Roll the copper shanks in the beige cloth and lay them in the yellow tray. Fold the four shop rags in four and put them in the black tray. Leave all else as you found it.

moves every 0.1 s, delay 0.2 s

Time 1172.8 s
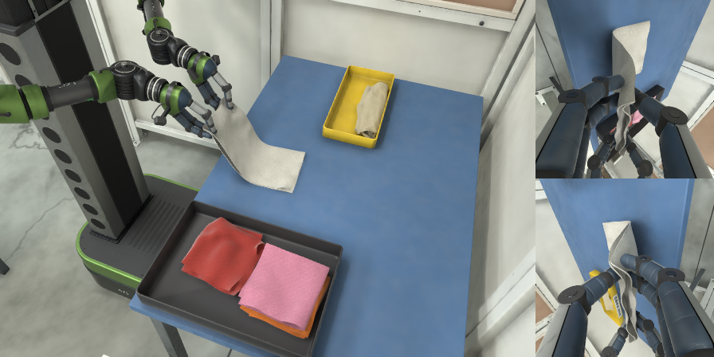C549 R463684453567572482434569531000t500492646i512504648m488504648e344638424 L473684478555572458567431472000t500505647i512491648m488493648e405635586

R516461485505501513500 L516462484505501513500
R516461485505501513500 L516462484505501513500
R516462485505501513500 L516462484505501514500
R516463485506501513500 L516463484506501514500
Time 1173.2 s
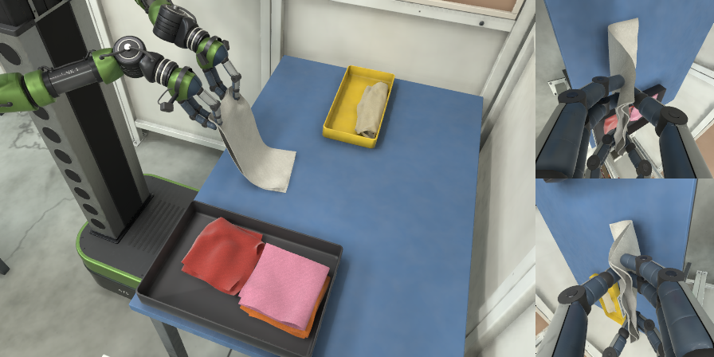C549 R469672449555582486425556536000t500492646i512504648m488504648e344640432 L479672473544581462576444468000t500505647i512491648m488493648e403639577

R516464483506501514500 L516464482506502514500m500520490
R517465481506501514500 L516465481506502514500
R517466479506501514500 L517466479506502514500
R518467478506501514500 L518467478506501514500
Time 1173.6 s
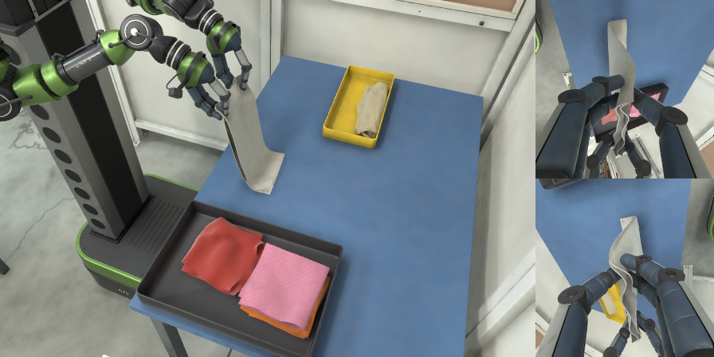C549 R474660444542590491419542541000t500492646i512504648m488504648e355643440 L484660468531589467584458465000t500505647i512491648m488493648e408644562

R518469476507501514500 L519469476506501514500
R519470475507501514500 L519469475506501514500
R519470475507501514500 L519470475506501515500
R519469475507501513500 L519470475506501514500
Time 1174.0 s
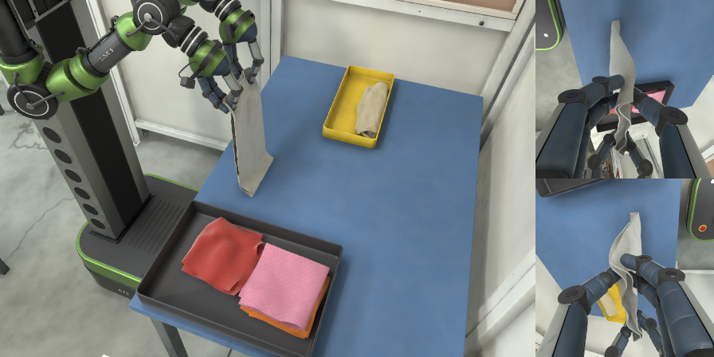C549 R479650437527596498414525544000t500492646i512504648m488504648e375646444 L490650461516595472588474461000t500505646i512491648m488493648e421646542

R518469475507502513500 L519470476506501514500
R518470474507502514500 L519470476506501514500
R518470474507501514500 L519469475506501514500
R519470474507501514500 L520470475506501514500
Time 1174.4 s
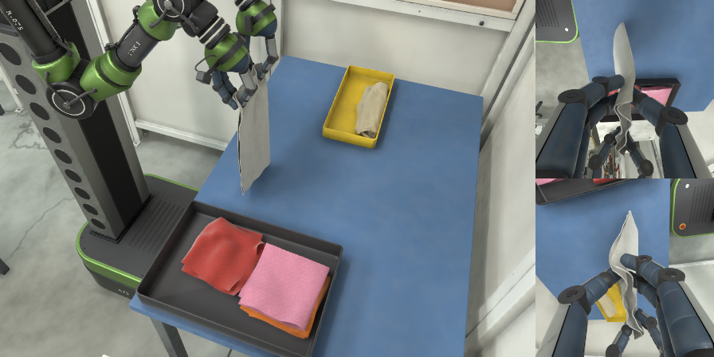C549 R486640428513599506412508547000t500492646i512504648m488504648e398643441 L496640453500598479591491459000t500505646i512491648m488493648e437641524

R519470475507501513500 L520470475506501514500
R518471475506501513500 L519471476506501514500
R515474479505501511500 L516474480505501512500
R512479484504501509500 L512479485503501509500
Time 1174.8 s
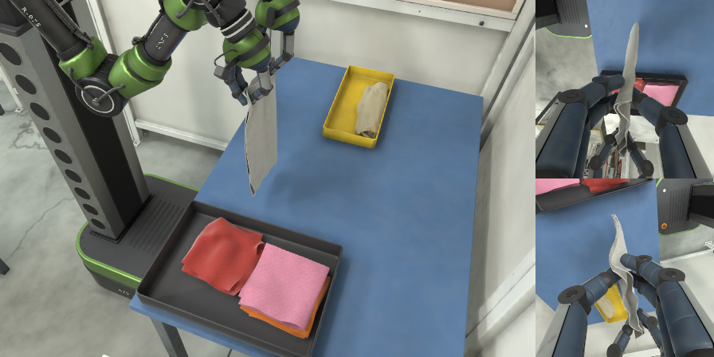C549 R492631420497599514413491548000t500492646i512504648m488504648e418635434 L502631444484598486590509458000t500505646i512491648m488493648e451631508

R506487490 L506487491502500506500
R502493496
hold
R499498501500500500500
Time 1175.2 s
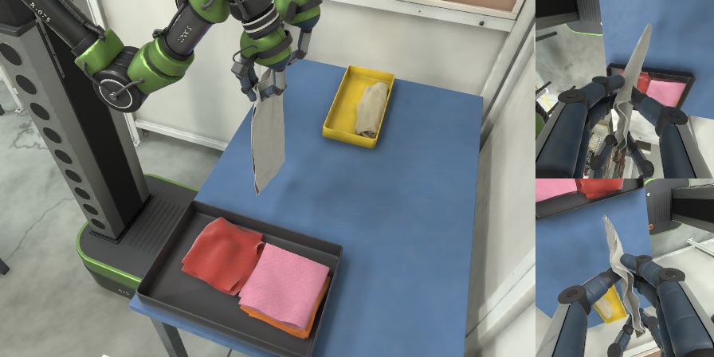C549 R496624414486597520415478548000t500492646i512504648m488504648e430627428 L507624438472596491588522458000t500505646i512491648m488493648e461622500

hold
L500499501
hold
hold
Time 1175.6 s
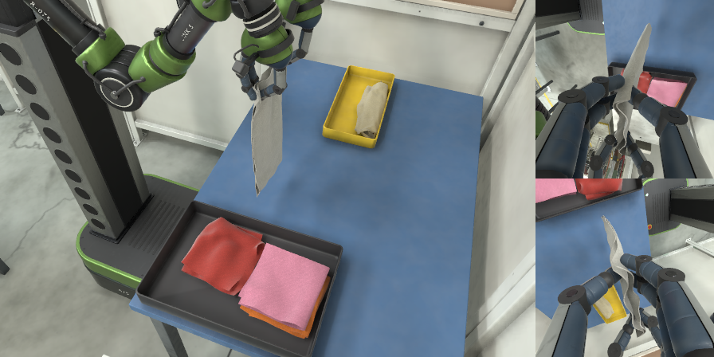C549 R496623413486597520415478548000t500492646i512504648m488504648e430626428 L507624438471595491588523458000t500505646i512491648m488493648e461621499

hold
hold
R498499502 L498499502
R498499502 L498499502
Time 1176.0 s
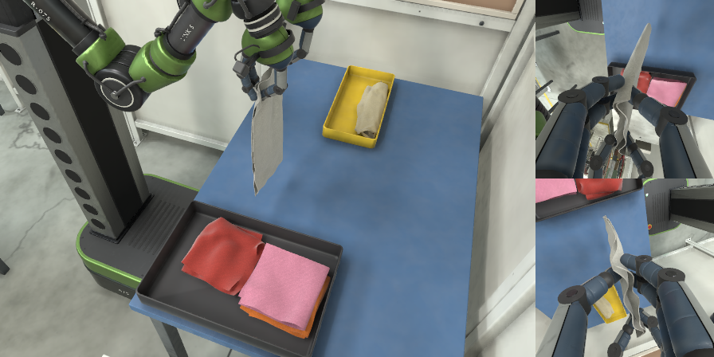C549 R496623413486597520415478548000t500492646i512504648m488504648e430626428 L507624438471595491588523458000t500505646i512491648m488493648e461621499

hold
hold
hold
hold
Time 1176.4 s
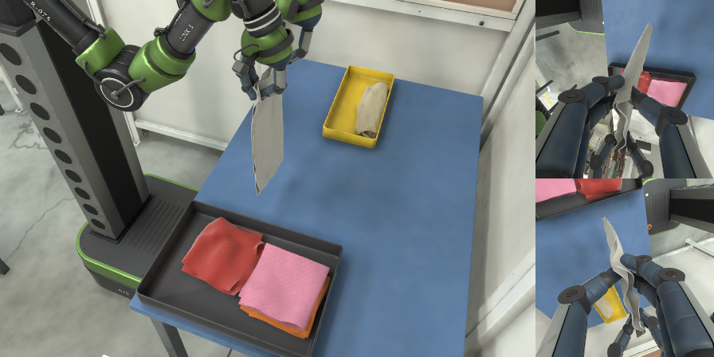C549 R496623414486597520415478548000t500492646i512504648m488504648e430626428 L507623438471595491588523458000t500505646i512491648m488493648e461621499

hold
hold
hold
hold
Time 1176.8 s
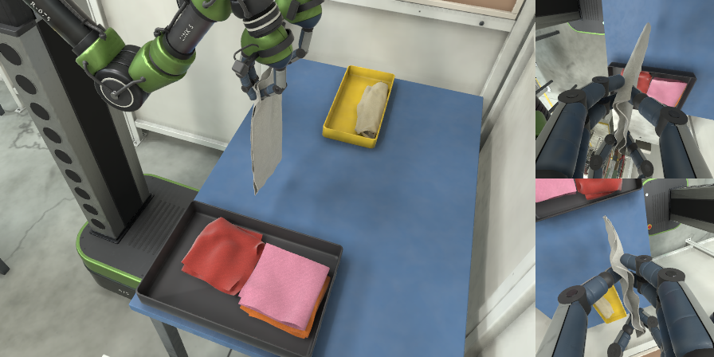C549 R496623414486597520415478548000t500492646i512504648m488504648e430627428 L507623438471595491588523458000t500505646i512491648m488493648e461621499

hold
hold
hold
hold
hold
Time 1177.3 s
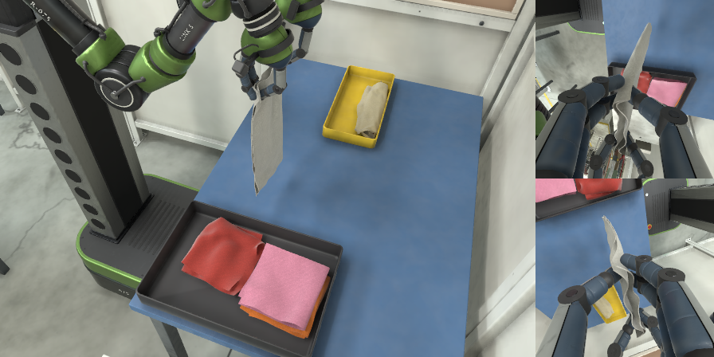C549 R496623414486597520415478548000t500492646i512504648m488504648e430627428 L507623438471595491588523458000t500505646i512491648m488493648e461621499

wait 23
B499498500
B495491500
R498499501 B489479500
L496498499 B483467500
B478457499
B474449499
